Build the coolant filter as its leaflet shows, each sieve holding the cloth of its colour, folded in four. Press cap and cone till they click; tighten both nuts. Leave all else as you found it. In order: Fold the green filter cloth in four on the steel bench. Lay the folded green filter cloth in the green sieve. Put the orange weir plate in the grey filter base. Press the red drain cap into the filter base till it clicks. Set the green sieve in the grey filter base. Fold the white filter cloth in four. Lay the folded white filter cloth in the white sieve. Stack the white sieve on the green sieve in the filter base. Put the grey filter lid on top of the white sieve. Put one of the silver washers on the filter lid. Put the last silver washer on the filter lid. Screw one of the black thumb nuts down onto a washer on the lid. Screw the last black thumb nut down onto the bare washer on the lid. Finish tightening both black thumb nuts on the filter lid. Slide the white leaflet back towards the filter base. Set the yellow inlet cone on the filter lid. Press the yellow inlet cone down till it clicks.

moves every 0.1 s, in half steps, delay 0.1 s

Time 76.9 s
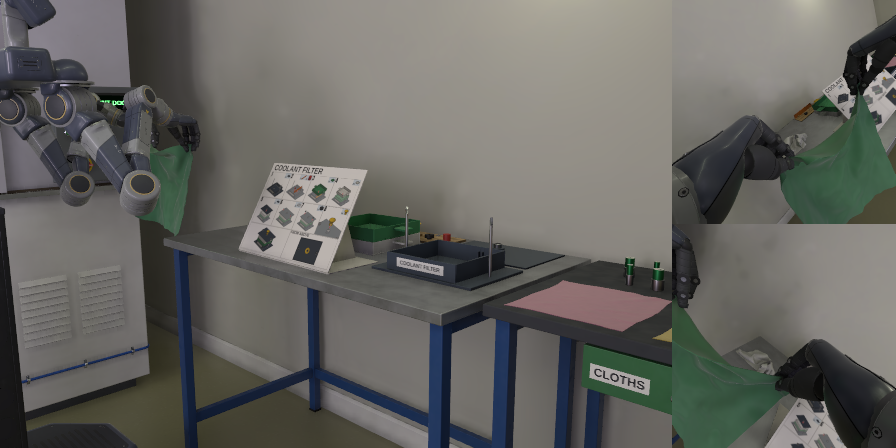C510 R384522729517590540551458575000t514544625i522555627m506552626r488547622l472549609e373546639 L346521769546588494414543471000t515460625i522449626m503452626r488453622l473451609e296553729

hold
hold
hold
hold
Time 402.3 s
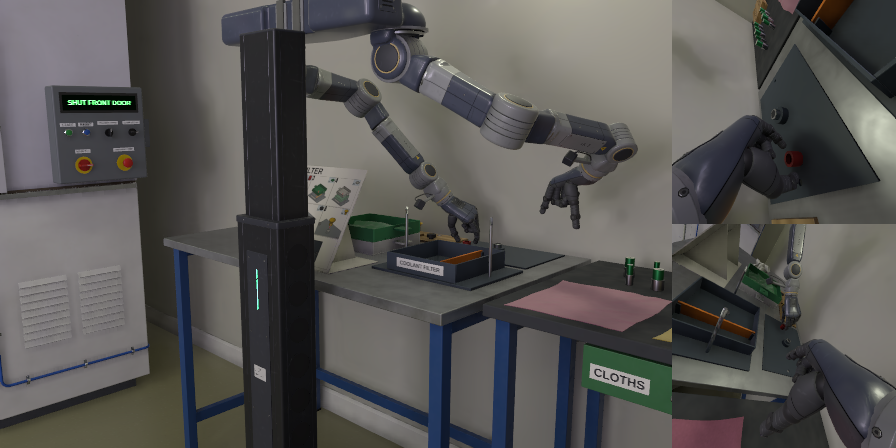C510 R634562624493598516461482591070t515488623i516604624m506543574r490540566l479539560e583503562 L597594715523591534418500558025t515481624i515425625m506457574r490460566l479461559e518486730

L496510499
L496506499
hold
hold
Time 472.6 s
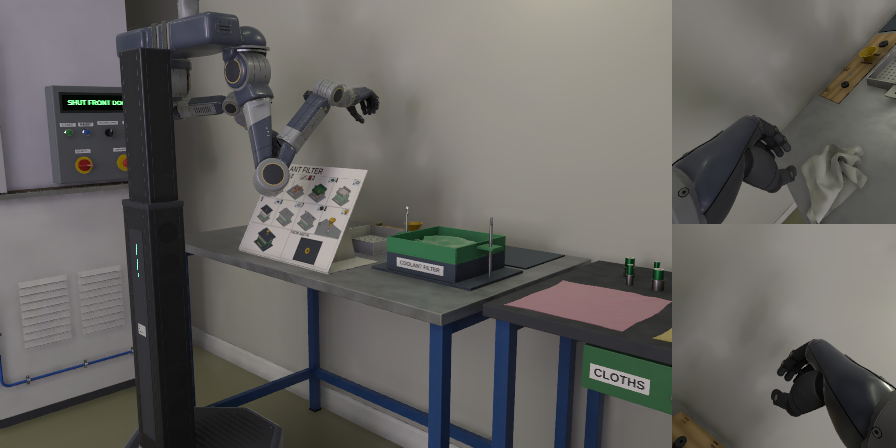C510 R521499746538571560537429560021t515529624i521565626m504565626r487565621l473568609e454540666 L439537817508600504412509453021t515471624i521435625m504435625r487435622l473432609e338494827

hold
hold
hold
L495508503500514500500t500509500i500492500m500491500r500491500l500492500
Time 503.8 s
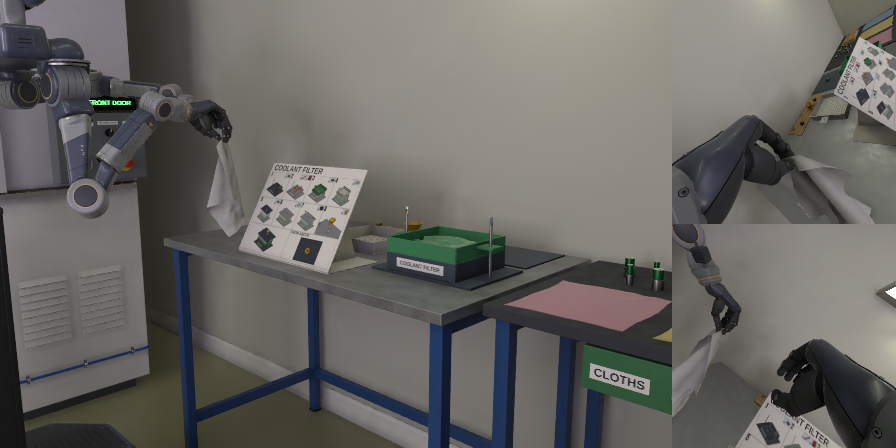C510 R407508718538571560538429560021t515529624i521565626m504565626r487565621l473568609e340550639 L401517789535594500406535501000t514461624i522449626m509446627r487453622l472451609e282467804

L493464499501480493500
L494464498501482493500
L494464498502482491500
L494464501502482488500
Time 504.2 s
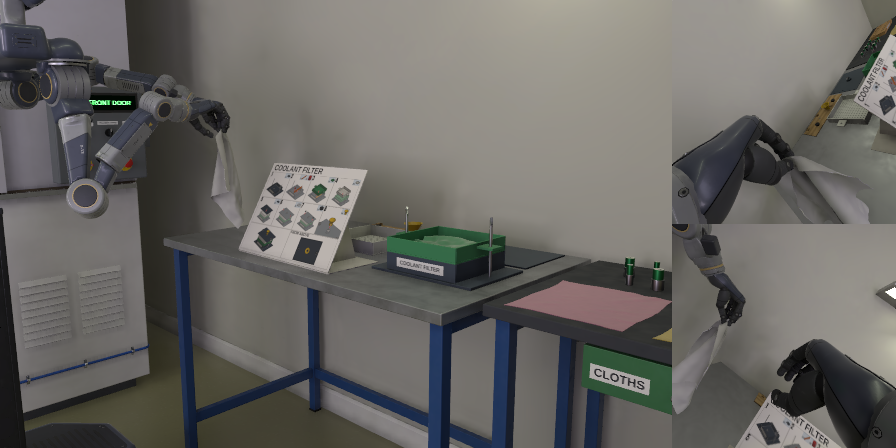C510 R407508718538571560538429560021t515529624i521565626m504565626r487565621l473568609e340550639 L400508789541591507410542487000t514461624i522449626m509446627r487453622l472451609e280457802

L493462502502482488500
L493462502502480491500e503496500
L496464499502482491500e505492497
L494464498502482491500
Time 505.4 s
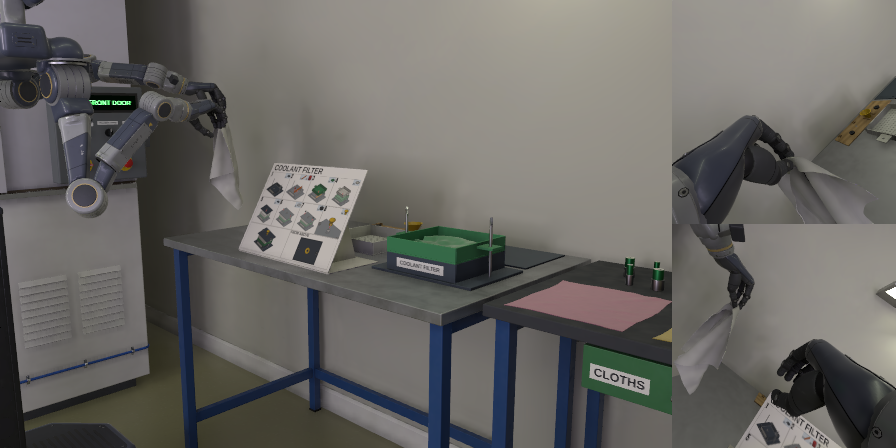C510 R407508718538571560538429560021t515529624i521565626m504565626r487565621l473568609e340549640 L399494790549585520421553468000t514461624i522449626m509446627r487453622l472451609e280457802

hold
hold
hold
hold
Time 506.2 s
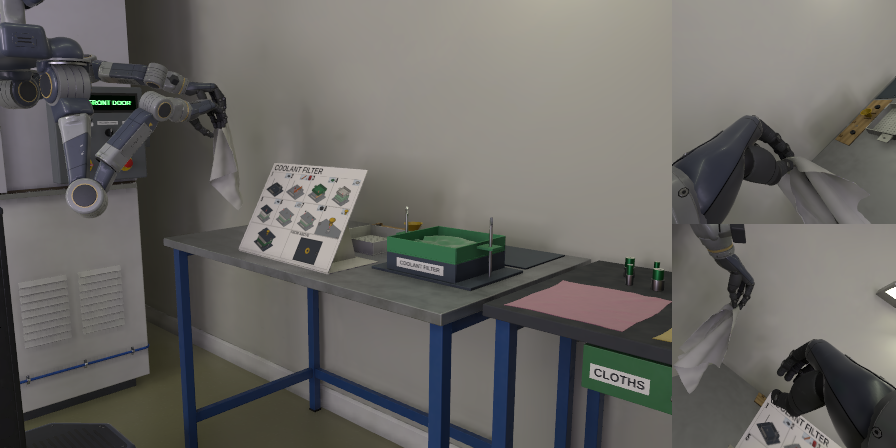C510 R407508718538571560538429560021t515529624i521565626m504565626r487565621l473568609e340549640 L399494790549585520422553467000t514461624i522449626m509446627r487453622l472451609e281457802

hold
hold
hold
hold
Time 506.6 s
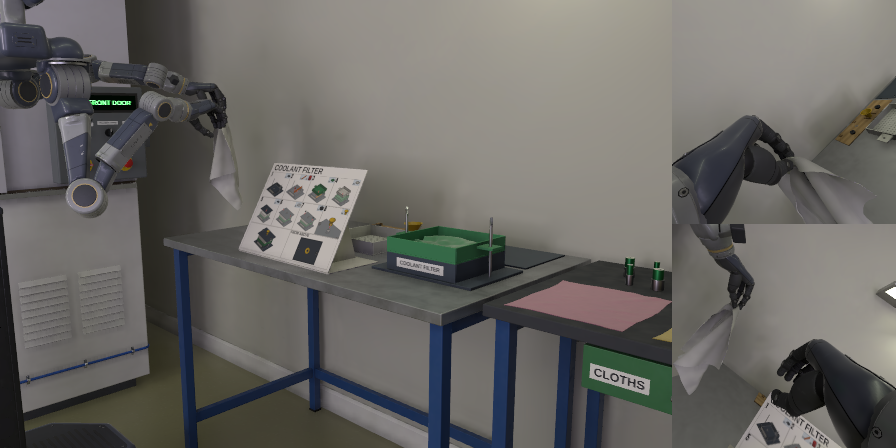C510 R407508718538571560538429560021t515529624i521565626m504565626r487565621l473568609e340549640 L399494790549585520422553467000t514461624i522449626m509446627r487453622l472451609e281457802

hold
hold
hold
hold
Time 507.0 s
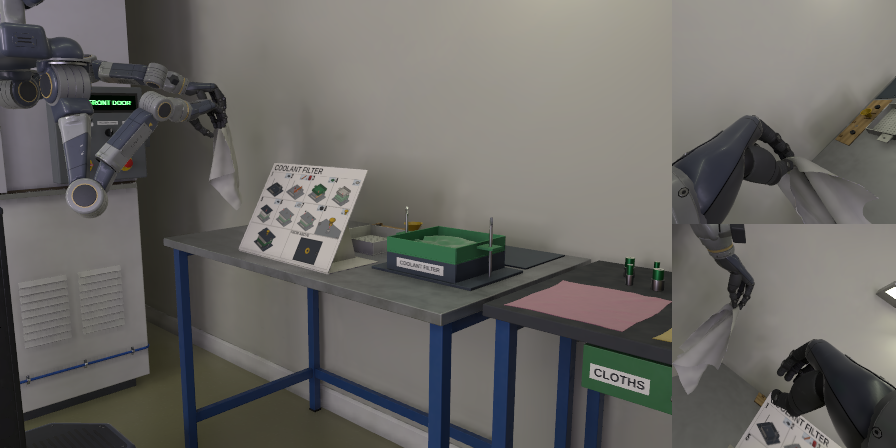C510 R407508718538571560538429560021t515529624i521565626m504565626r487565621l473568609e340549640 L399494790549585520422553467000t514461624i522449626m509446627r487453622l472451609e281457802

hold
hold
hold
hold
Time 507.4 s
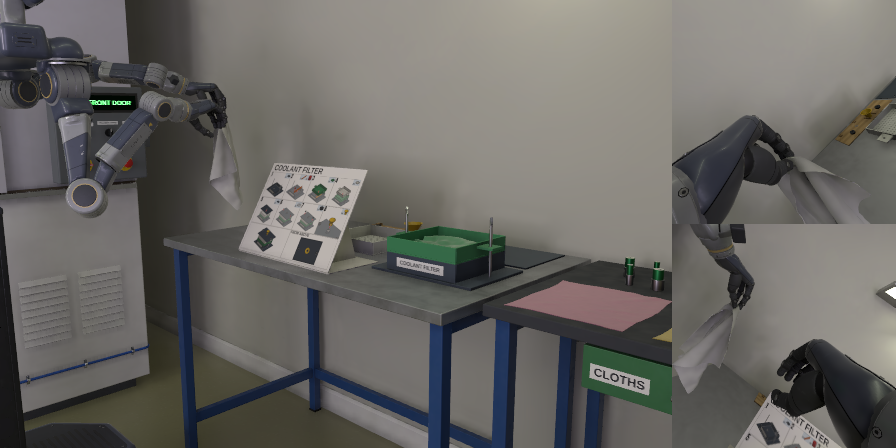C510 R407508718538571560538429560021t515529624i521565626m504565626r487565621l473568609e340549640 L399494790549585520422553467000t514461624i522449626m509446627r487453622l472451609e281457802

hold
hold
hold
hold
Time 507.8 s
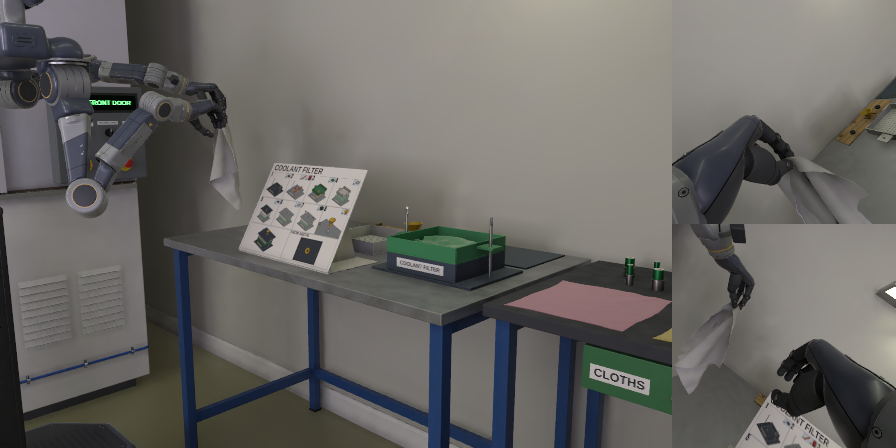C510 R407508718538571560538429560021t515529624i521565626m504565626r487565621l473568609e340549640 L399494790549585520422553467000t514461624i522449626m509446627r487453622l472451609e281457802

hold
hold
hold
hold
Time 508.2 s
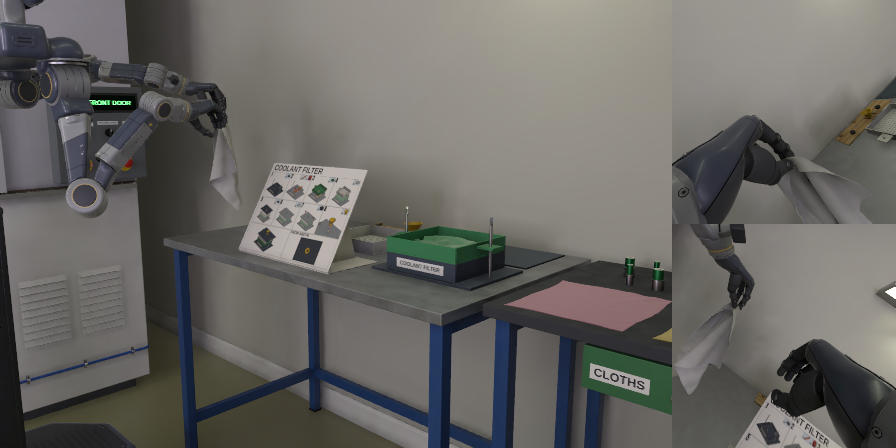C510 R407508718538571560538429560021t515529624i521565626m504565626r487565621l473568609e340549640 L399494790549585520422553467000t514461624i522449626m509446627r487453622l472451609e281457802

hold
hold
hold
hold
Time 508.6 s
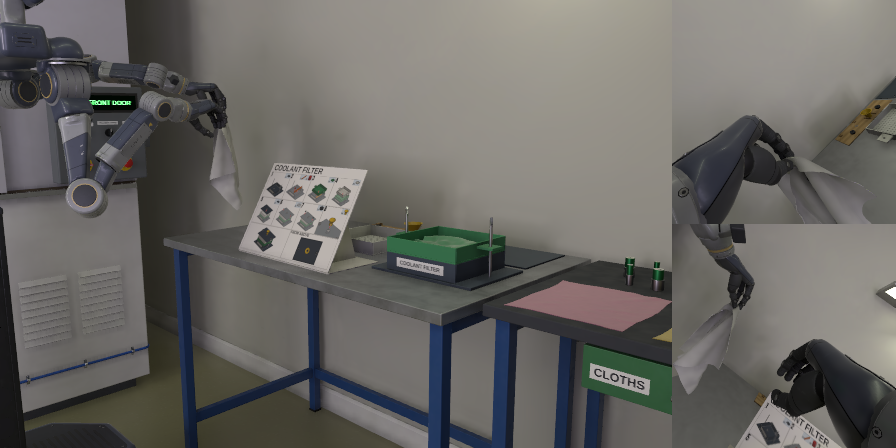C510 R407508718538571560538429560021t515529624i521565626m504565626r487565621l473568609e340549640 L399494790549585520422553467000t514461624i522449626m509446627r487453622l472451609e281457802

hold
hold
R501510511506500512500t500497500i500503500m500503500r500503500l500503500
R507520523513498526500t500492500i500508500m500508500r500509500l500508500
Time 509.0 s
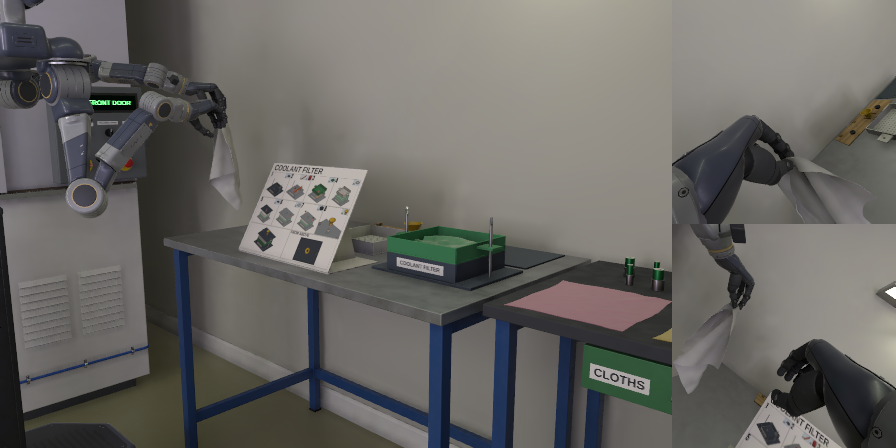C510 R407508718538571560538429560021t515529624i521565626m504565626r487565621l473568609e340549640 L399494790549585520422553467000t514461624i522449626m509446627r487453622l472451609e281457802

R509522527515498530500
R510522526515498530500
R510524526515498530500
R509524527515498530500
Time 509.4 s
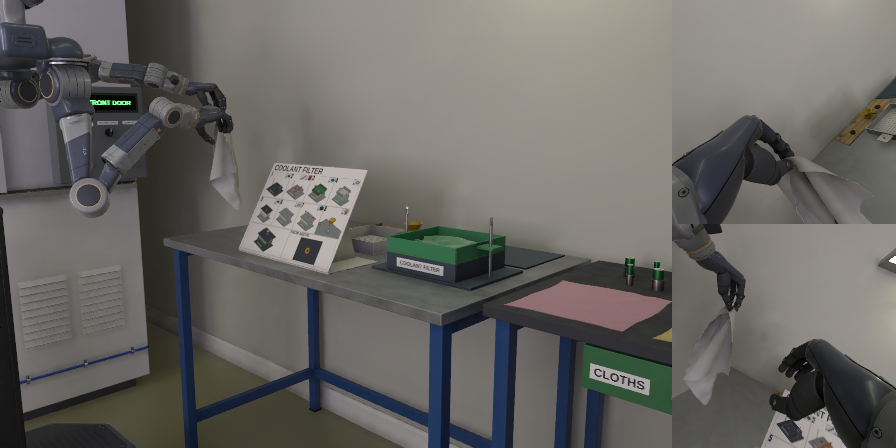C510 R409514725520570568553434553036t515521624i521573626m504573626r487574621l473575609e342549642 L400494790549585520422553467000t514461624i522449626m509446627r487453622l472451609e281457802

R507522526515498530500
R507524526515498530500
R509524527515500530500
R509524527513500531500
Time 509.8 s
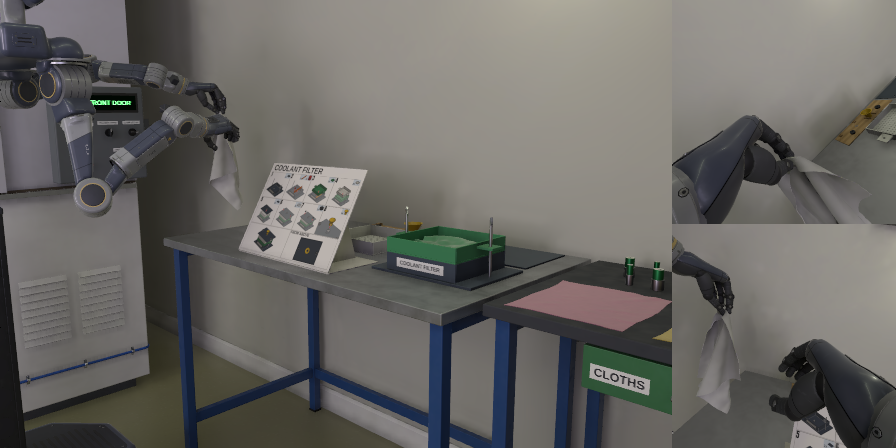C510 R410519731505566575565441547037t515521624i521573626m504573626r487574621l473576609e343549643 L399494790549585520422553467000t514461624i522449626m509446627r487453622l472451609e281457802

R507524526515498530500
R507526526515498530500
R507526526515498530500
R509524527515498530500e514494501
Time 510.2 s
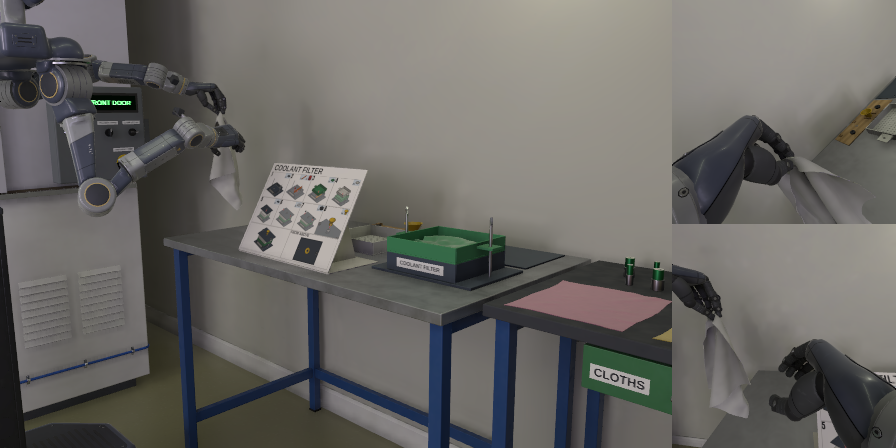C510 R412524737489556582577453542037t515521624i521573626m504573626r487574621l473576609e344549644 L399494790549585520422553467000t514461624i522449626m509446627r487453622l472451609e281457802

R508524535515500530500e519494502
R505524542513498528500
R503524544513498528500
R505524542513500528500
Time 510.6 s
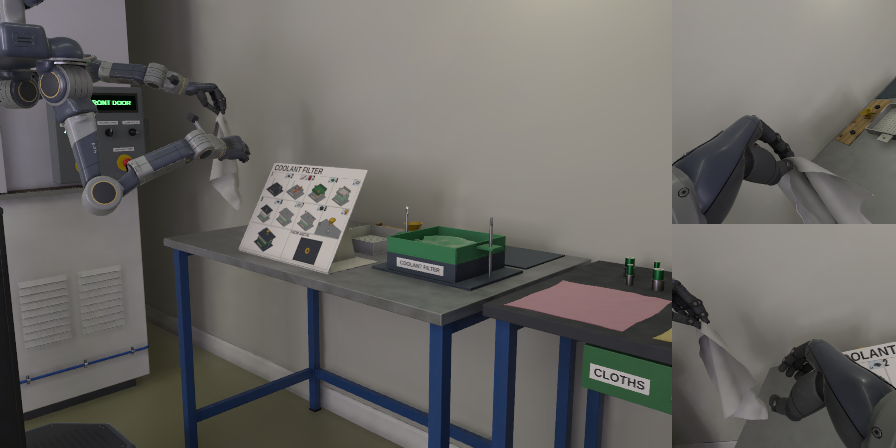C510 R414529745476543587586467540037t515521624i521573626m504573626r487574621l473576609e348548645 L399494790549585520422553467000t514461624i522449626m509446627r487453622l472451609e281457802

R505524542514500527500
R503522544514498527500
R503522544513498528500
R503524544513500528500
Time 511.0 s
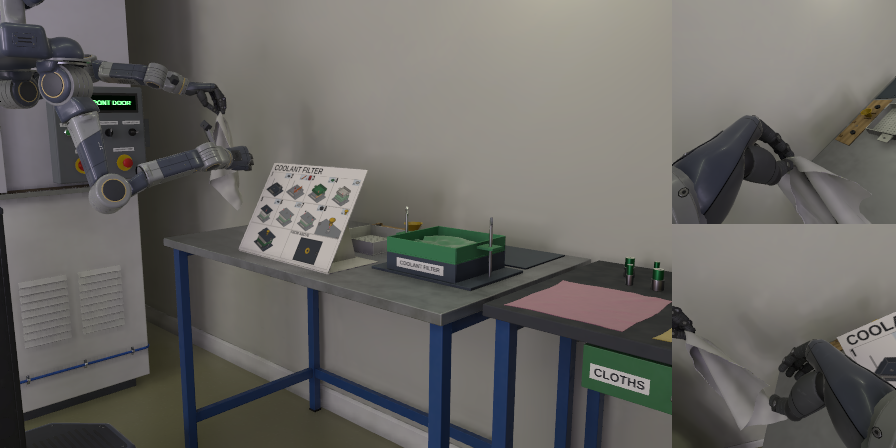C510 R415535757466525591591485538037t515521624i521573626m504573626r487574621l473576609e353547650 L399494790549585520422553467000t514461624i522449626m509446627r487453622l472451609e281457802

R503524544513500528500
R503522541511500524500
R501512524507500513500
R498504506
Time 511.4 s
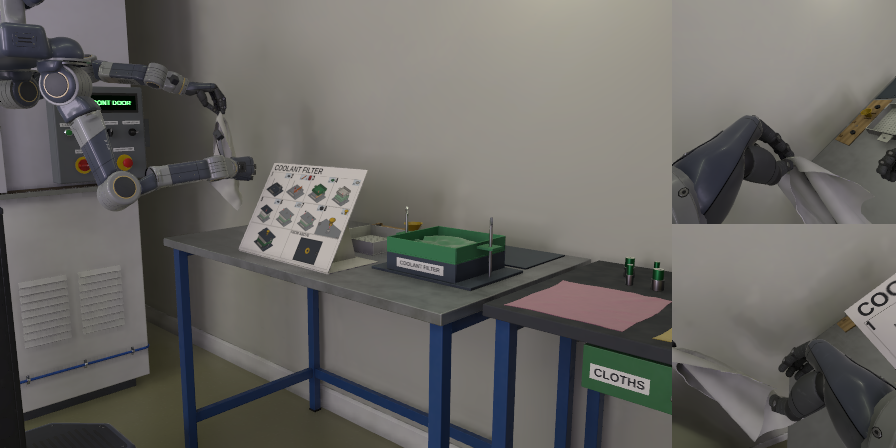C510 R416539765462511592592498538037t515521624i521573626m504573626r487574621l473576609e355546654 L399494790549585520422553467000t514461624i522449626m509446627r487453622l472451609e281457802

hold
R497498497500500500500
hold
hold
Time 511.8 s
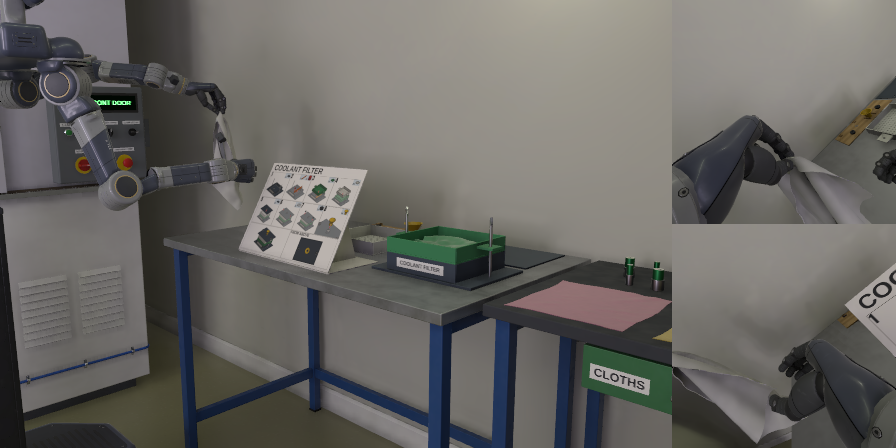C510 R416540766462509592592500538037t515521624i521573626m504573626r487574621l473576609e355546655 L399494790549585520422553467000t514461624i522449626m509446627r487453622l472451609e281457802

hold
hold
hold
R494498508
R489500520
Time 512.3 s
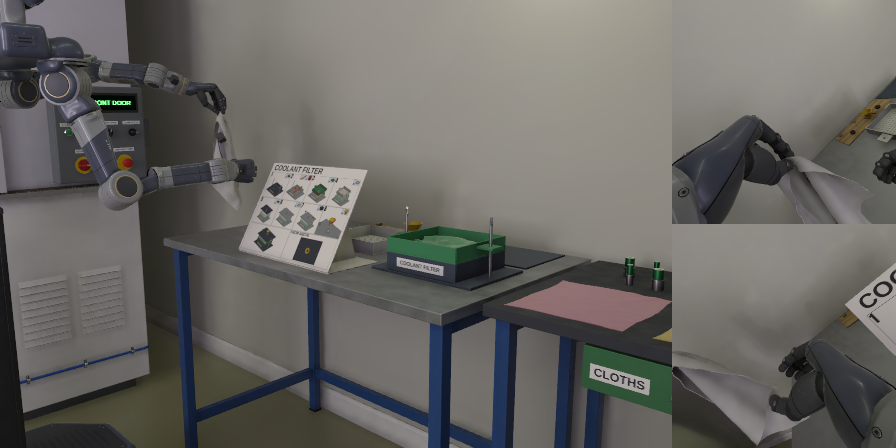C510 R416540766462509592592500538037t515521624i521573626m504573626r487574621l473576609e356546655 L399494790549585520422553467000t514461624i522449626m509446627r487453622l472451609e281457802

R488500524
R488500524
R490500522
R487500523
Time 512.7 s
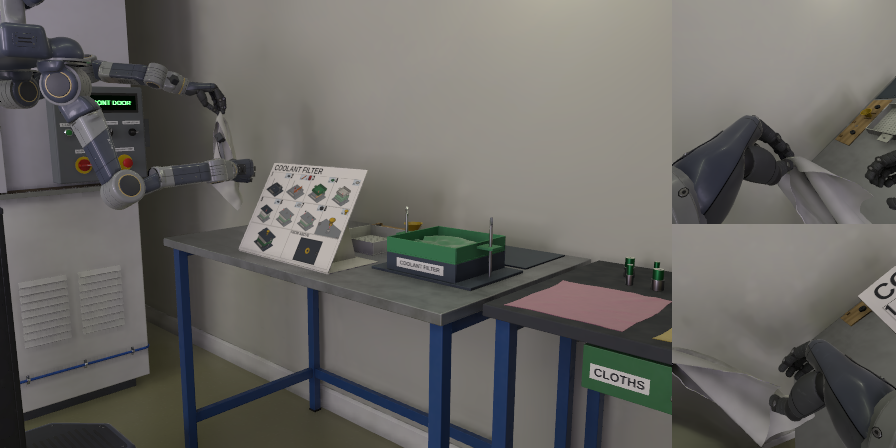C510 R414540771462509592592500538037t515521624i521573626m504573626r487574621l473576609e357546657 L399494790549585520422553467000t514461624i522449626m509446627r487453622l472451609e281457802

R490500522
R488500524e512492510
R488500524e512492510
R489502520
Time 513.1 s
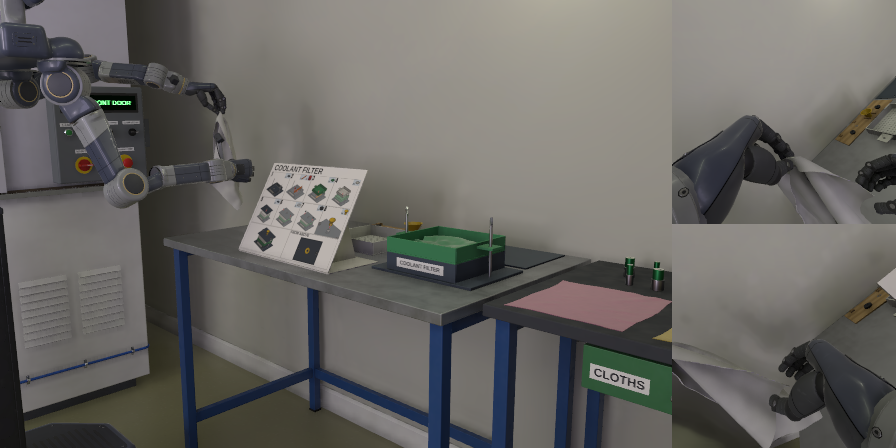C510 R412540777462509592592500538037t515521624i521573626m504573626r487574621l473576609e359545660 L399494790549585520422553467000t514461624i522449626m509446627r487453622l472451609e281457802

R493500512
hold
hold
hold
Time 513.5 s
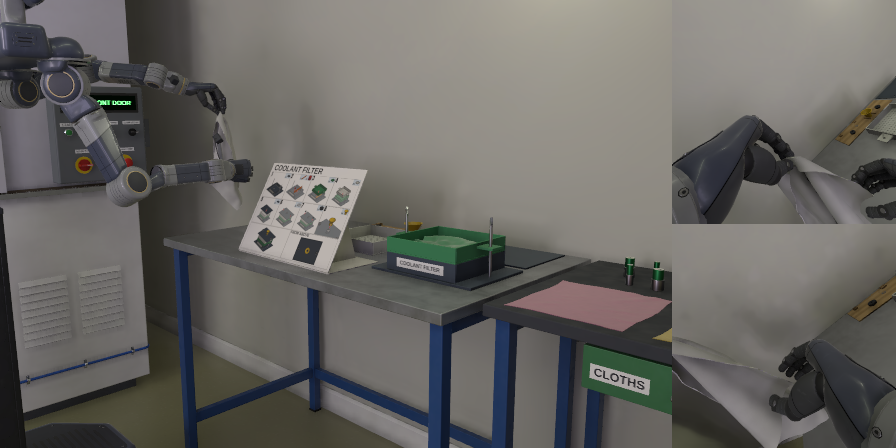C510 R411541780462509592592500538037t515521624i521573626m504573626r487574621l473576609e359544661 L399494790549585520422553467000t514461624i522449626m509446627r487453622l472451609e281457802

hold
R497496500t500505500i500495500m500495500r500496500l500495500
R497492500i500494500m500494500r500495500
Rt500505500i500494500m500494500l500495500
R498496499t500504500i500493500m500494500r500495500l500495500
Rt499504500i500494500m500494500r500495500l500495500
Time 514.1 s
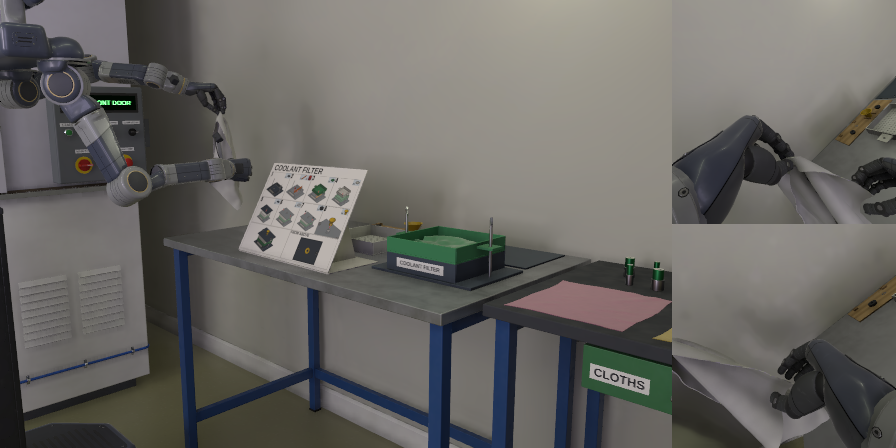C510 R411540780462509592592500538027t516526624i521568626m504567626r487570621l473571609e360544661 L399494790549585520422553467000t514461624i522449626m509446627r487453622l472451609e281457802

Rt499504500i500493500m500494500r500495500l500495500
Rt500504500i500493500m500494500r500495500l500495500
Rt500504500i500493500m500494500r500495500l500496500
Rt500504500i500493499m500494499r500495500l500496500
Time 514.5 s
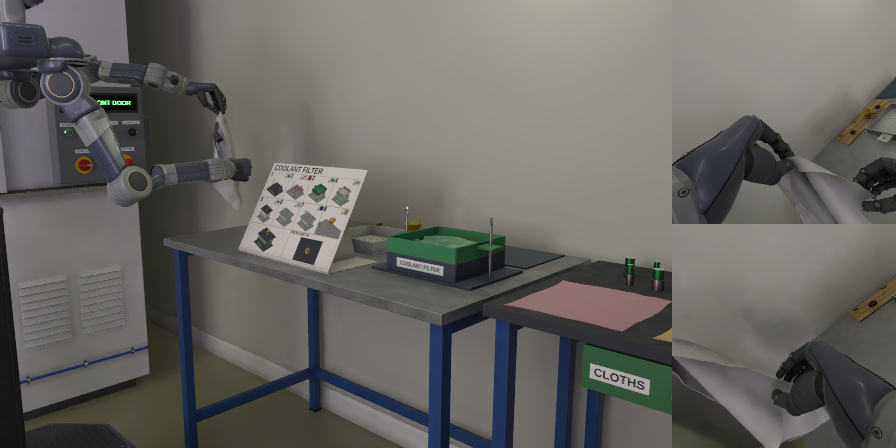C510 R411540780462509592592500538015t515530624i521560626m504560626r487564621l473565609e360544661 L399494790549585520422553467000t514461624i522449626m509446627r487453622l472451609e281457802

Rt500504500i500493499m500494499r500495500l500496500
Rt500505500i500494500m500494500r500495500l500496500
Rt500505500i500495500m500495500r500495500l500496500
Rt500505500i500495499m500495500r500495500l500496500
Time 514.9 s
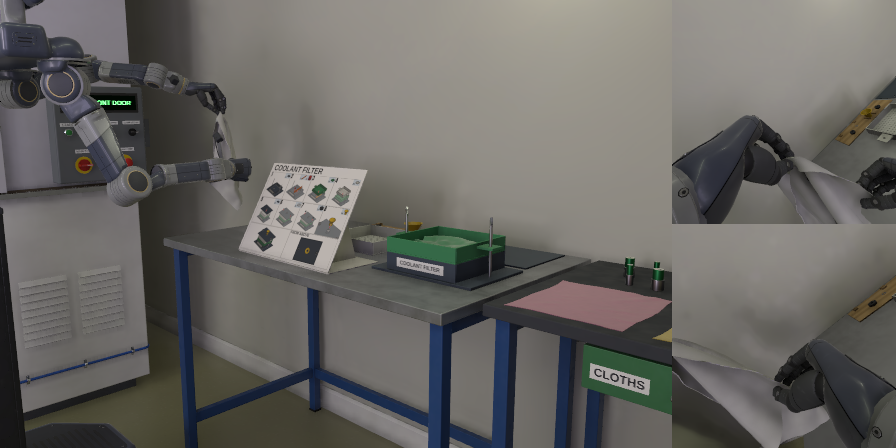C510 R411540780462509592592500538001t515536624i521551626m504552625r487557622l473559609e360544661 L399494790549585520422553467000t514461624i522449626m509446627r487453622l472451609e281457802

Rt500505500m500495500r500495500l500496500
Rt500507500r500495500l500496500
Ri500498499m500499499r500494500l500495500
Rt502521492i499489495m501494496l500494500
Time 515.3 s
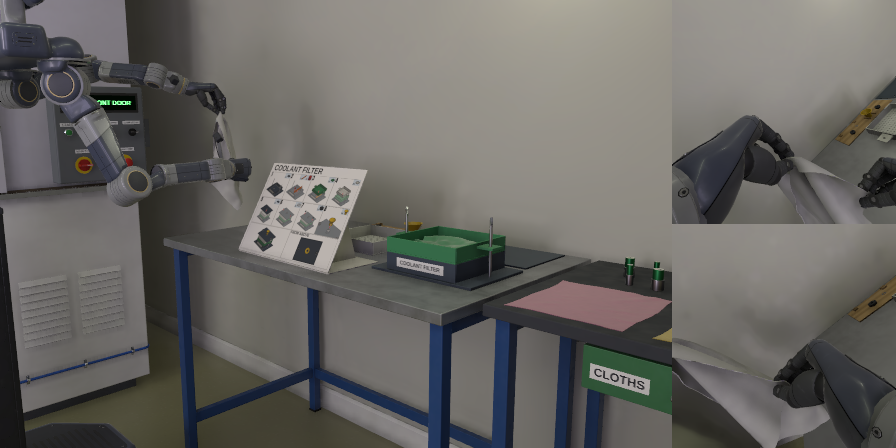C510 R411540780462509592592500538000t515536626i521550626m504548626r487551622l473555609e360544661 L399494790549585520422553467000t514461624i522449626m509446627r487453622l472451609e281457802

Rt505537481i497479490m501489494
Rt507548470i496474486m502485492
hold
hold
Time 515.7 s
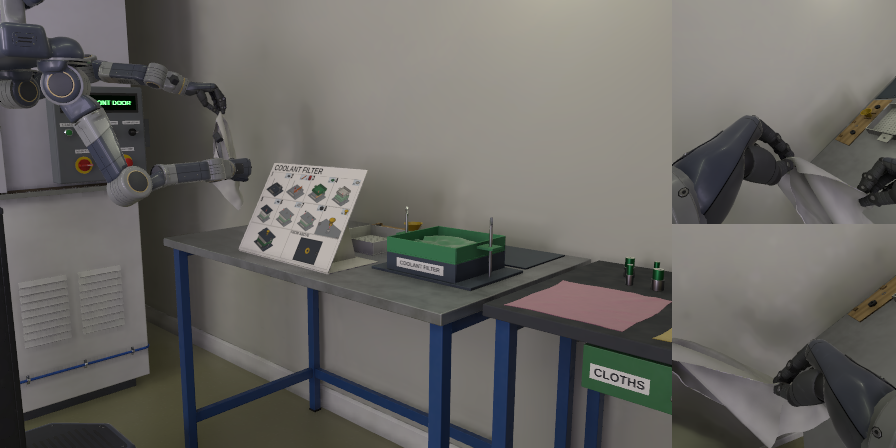C510 R411540780462509592592500538000t514540625i522547624m505548626r487547622l473549609e360544661 L399494790549585520422553467000t514461624i522449626m509446627r487453622l472451609e281457802

Rt508545472
hold
hold
hold
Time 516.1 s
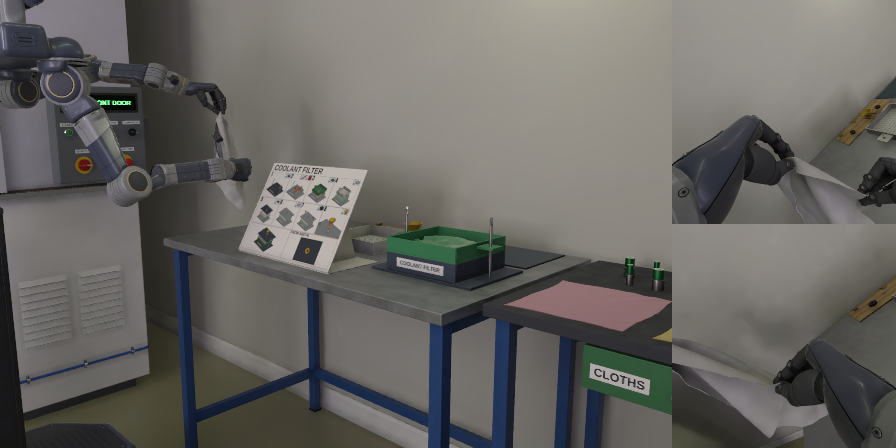C510 R411540780462509592592500538000t513540625i521546624m503547625r487547622l473549609e360544661 L399494790549585520422553467000t514461624i522449626m509446627r487453622l472451609e281457802

hold
hold
hold
hold
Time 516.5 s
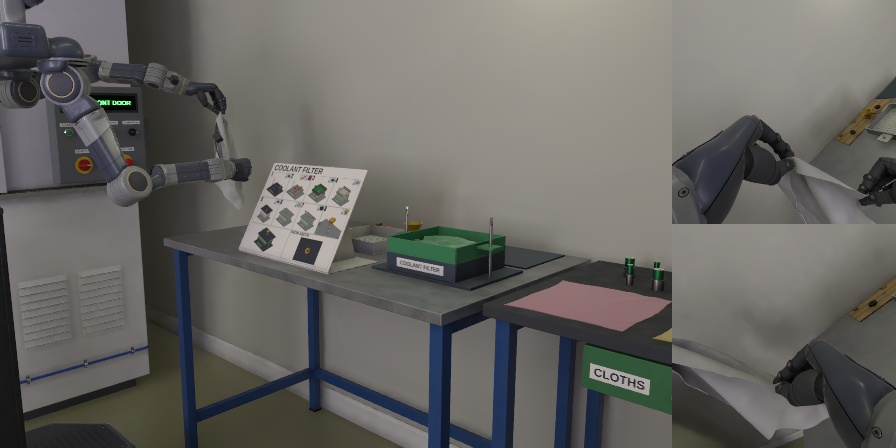C510 R411540780462509592592500538000t513540625i521546624m503547625r487547622l473549609e360544661 L399494790549585520422553467000t514461624i522449626m509446627r487453622l472451609e281457802

hold
hold
hold
hold
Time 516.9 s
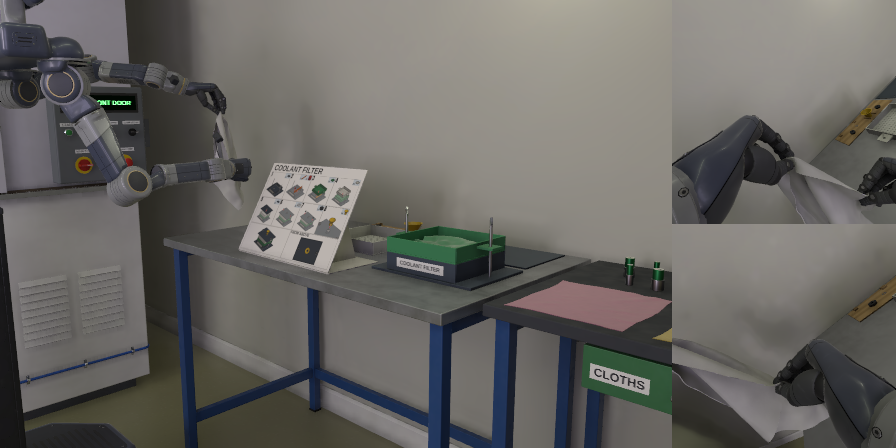C510 R411540780462509592592500538000t513540625i521546624m503547625r487547622l473549609e360544661 L399494790549585520422553467000t514461624i522449626m509446627r487453622l472451609e281457802

hold
hold
hold
hold
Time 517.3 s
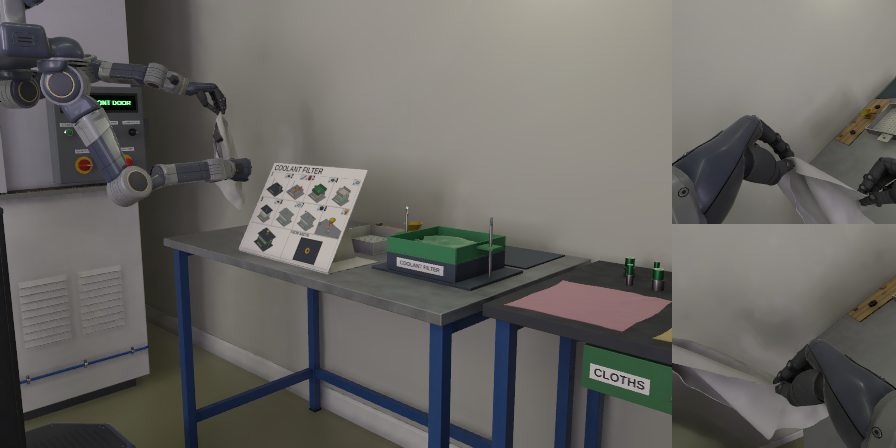C510 R411540780462509592592500538000t513540625i521546624m503547625r487547622l473549609e360544661 L399494790549585520422553467000t514461624i522449626m509446627r487453622l472451609e281457802

hold
hold
hold
hold
hold
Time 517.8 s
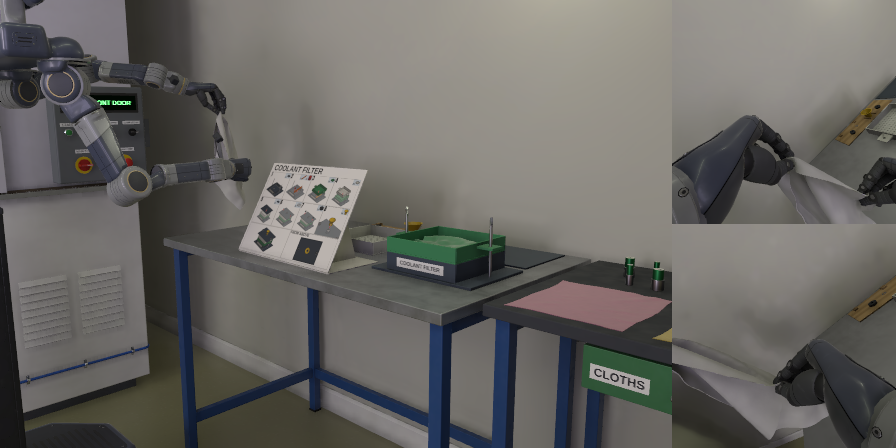C510 R411540780462509592592500538000t513540625i521546624m503547625r487547622l473549609e360544661 L399494790549585520422553467000t514461624i522449626m509446627r487453622l472451609e281457802

hold
hold
hold
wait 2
R495488491493498492500 L487496500
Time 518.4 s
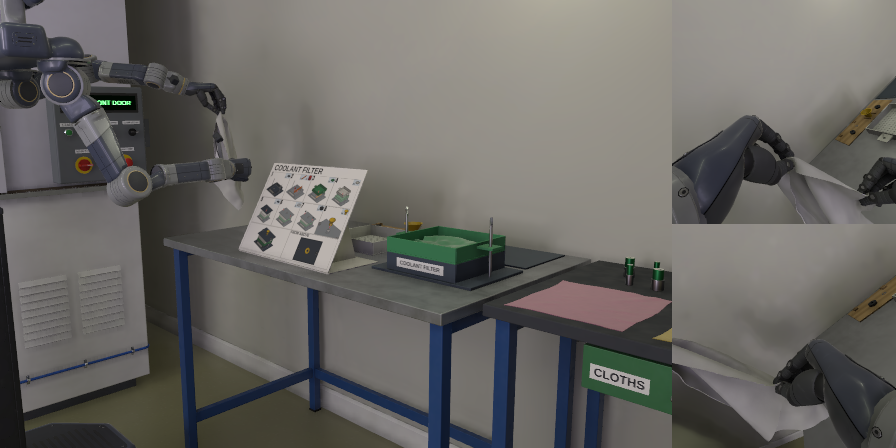C510 R411540780462509592592500538000t513540625i521546624m503547625r487547622l473549609e360544661 L399494790549585520422553467000t514461624i522449626m509446627r487453622l472451609e281457802

R493478484488498483500 L479494501499500502500
R494476482486498479500 L474494500497498500500
R494478482486496479500 L476494498497498500500
R492478481485496480500 L476496501499498502500
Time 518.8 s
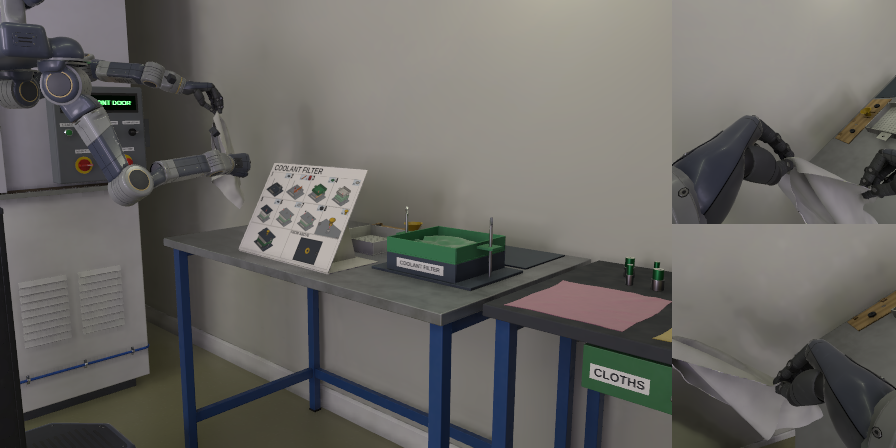C510 R411537778462519591592493540000t513541624i521546624m503548626r487547622l473549609e362543657 L396494791548585519422552466000t514461624i522449626m509446627r487453622l472451609e278456803

R494478482485496480500e522486482 L475498503499498502500e483490502
R494478482485496480500e521484483 L475502503499498502500
R492478481486496479500e518486487 L475502503497498503500
R491476483486496479500 L476504501
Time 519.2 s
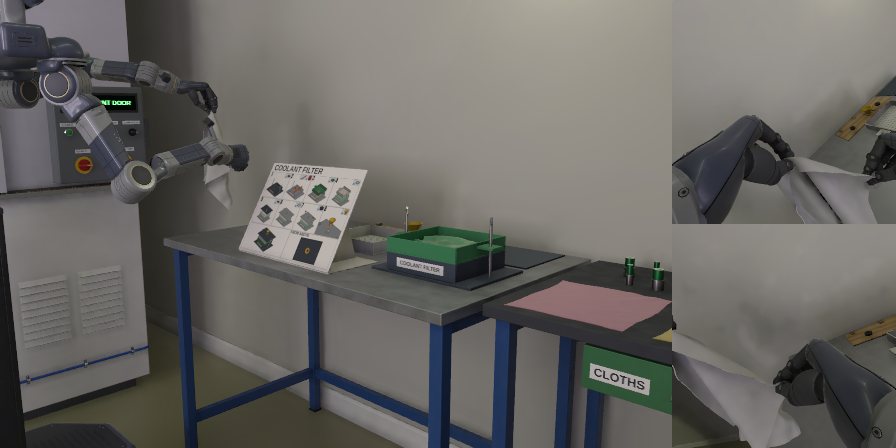C510 R410533774464535586589484543000t513541624i521546624m503548626r487547622l473549609e365541653 L391494791547586519422551465000t514461624i522449626m509446627r487453622l472451609e274454804

R493478484485496480500 L475504503497498500500e484518510
R493478484485496480500 L475506503497498500500e484528513
R491478483486496479500 L475508503499498502500e483524512
R491478483486496479500 L476510501499498502500
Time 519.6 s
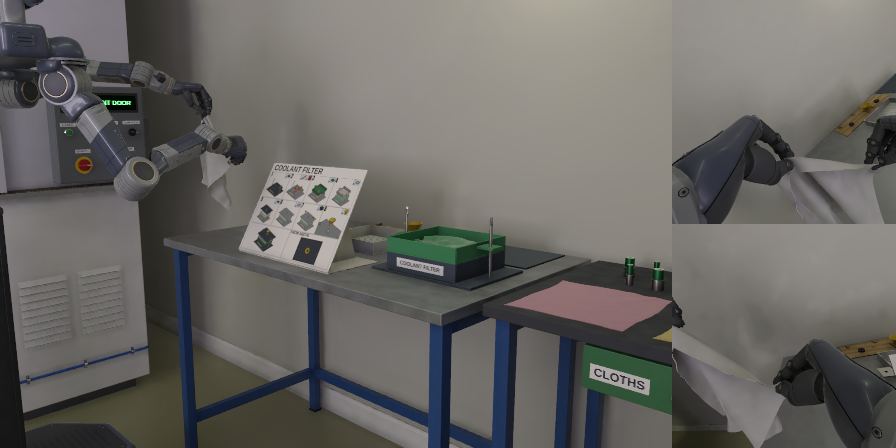C510 R409529769469551580584475549000t513541624i522546624m503548626r487547622l473549609e369538650 L386495792546587518422549462000t514461624i522449626m509446627r487453622l472451609e269458806

R492478481485496480500 L476510501497498500500
R492478481485496480500 L477512500496498502500
R493478484486496479500 L479514501
R493480484488496480500 L480514499
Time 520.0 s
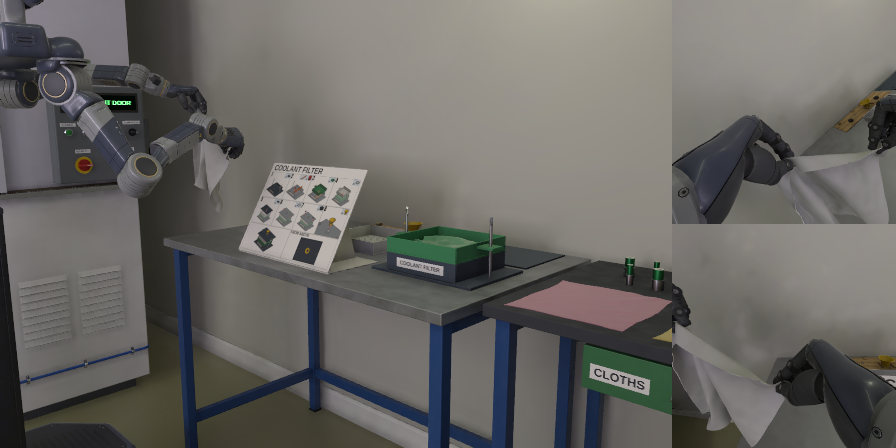C510 R408525766475562574579469553000t513542624i522547624m503548626r487547622l473549609e371535648 L381497793545588517422548460000t514461624i522449626m509446627r487453622l472451609e266459807

R493480484487496482500 L480514499499498502500
R491478483485496480500 L481516495
R491478483485496480500 L482516493497498500500
R491480483486496479500 L482516493496498502500
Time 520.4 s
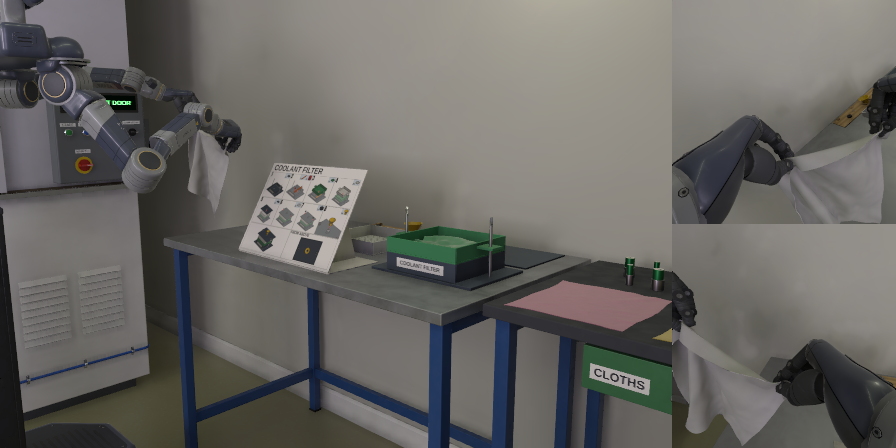C510 R407521762483573566572463559000t513542624i522547624m503549626r487547622l473549609e375532646 L377501793544588517422547459000t514461624i522449626m509446627r487453622l472451609e263461808

R491480483486496479500e525474492 L484514495e494502501
R491480483485496480500 L485514493499498502500e496504502
R491480483485496480500 L486514492499498502500e499506502
R491480485486496479500 L488516490499498502500e502506501
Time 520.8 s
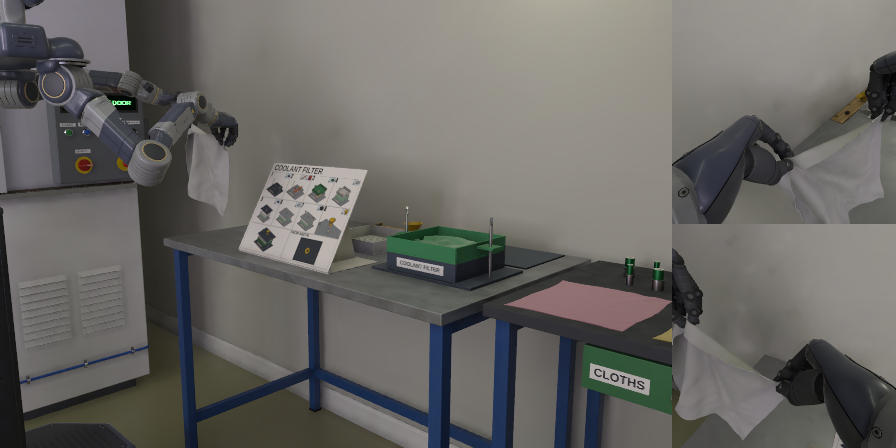C510 R406517757495583556563459566000t513542624i522547624m503549626r487547622l473549609e381526644 L374505791543589515422545457000t514461624i522449626m509446627r487453622l472451609e261463809

R493480484486496479500 L488514490499498502500
R491478483485496480500 L489512488497498500500
R491480483485496480500 L489512488496498502500
R491480483485496480500 L490512487
